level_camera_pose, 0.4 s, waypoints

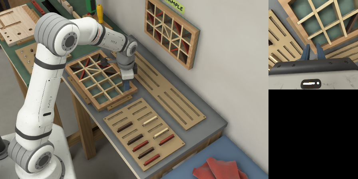R -32 997 905, -1 100 0, -18 -1 98, 20. Camera 1049, 0 75 66, 100 0 0
R492749476499600500482499598020

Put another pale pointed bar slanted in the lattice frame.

R514751442500600500451500587020
